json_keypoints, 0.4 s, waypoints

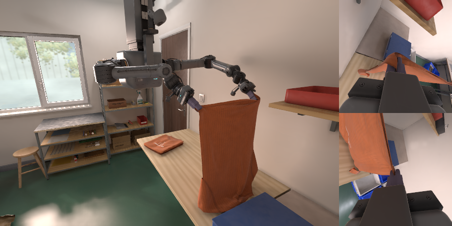R 647 -77 1385, 81 13 -57, 59 -19 79, 3. L 746 321 1384, 74 -36 -57, -16 -92 37, 7. Base. Camera 1163 -689 1587, -74 61 -27, 64 77 -2
{"right": {"points": [550.0, -92.8, 1453.8, 640.7, -75.1, 1376.3, 653.9, -79.5, 1394.2]}, "left": {"points": [657.9, 364.5, 1453.1, 744.1, 309.1, 1389.3, 748.5, 333.7, 1379.4]}, "base": [0.0, 0.0, 0.000]}

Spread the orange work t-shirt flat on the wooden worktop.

{"right": {"points": [498.3, -81.2, 1403.2, 587.5, -62.5, 1324.5, 599.7, -66.6, 1339.8]}, "left": {"points": [607.9, 376.5, 1404.3, 691.8, 325.8, 1334.3, 695.1, 344.4, 1327.6]}}
